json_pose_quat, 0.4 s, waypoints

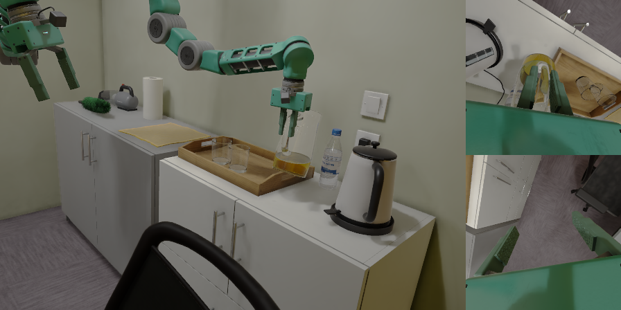R 543 -25 359, 6 33 -94, 92 -39 -8, 104. L 425 575 218, 0 -1 -100, -77 -64 1, 21. Base. Camera 1405 133 499, -91 26 -31, 25 97 7
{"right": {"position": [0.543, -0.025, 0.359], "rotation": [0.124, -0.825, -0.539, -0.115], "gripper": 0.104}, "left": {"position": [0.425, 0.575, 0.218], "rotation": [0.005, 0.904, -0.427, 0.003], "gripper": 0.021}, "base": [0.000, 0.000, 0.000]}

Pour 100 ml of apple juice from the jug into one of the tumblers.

{"right": {"position": [0.543, -0.024, 0.359]}, "left": {"position": [0.416, 0.594, 0.235], "rotation": [-0.002, 0.959, -0.282, 0.010], "gripper": 0.000}}
